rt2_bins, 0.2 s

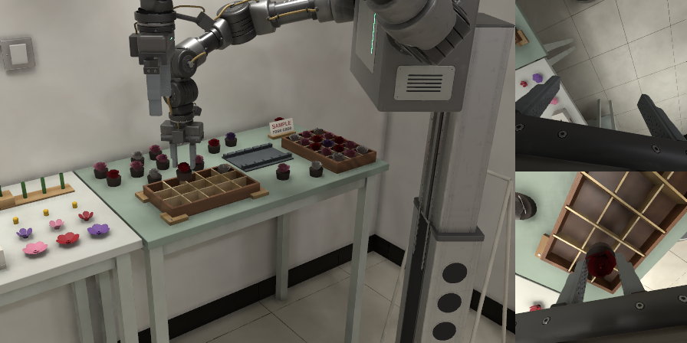R 580 -190 118, 0 0 -100, -99 17 0, 40. L 555 304 453, 0 0 -100, 0 100 0, 110. Base. Camera 400 1273 738, -2 -91 -40, -100 2 1

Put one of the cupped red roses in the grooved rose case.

0 128 128 109 128 128 128 167 128 128 128 128 128 128 0 128 128 128
